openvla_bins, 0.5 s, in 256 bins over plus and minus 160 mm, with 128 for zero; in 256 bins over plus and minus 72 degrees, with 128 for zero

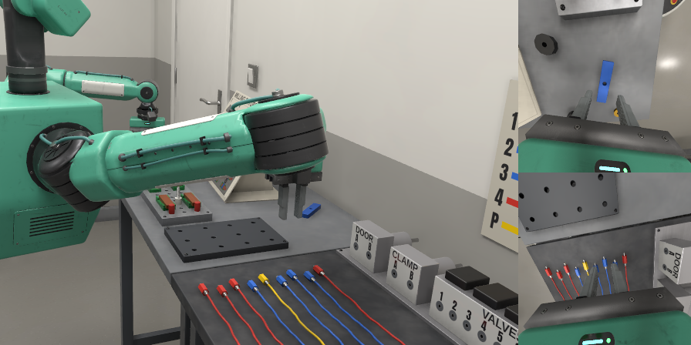R 67 85 1166, -6 96 29, 91 -7 41, 26. L -370 -62 1814, -6 96 28, -99 -1 -16, 46. Base. Camera 549, 6 -96 -29

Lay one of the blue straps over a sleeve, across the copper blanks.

128 128 128 128 128 128 59 129 147 126 128 128 128 107 128 128 128
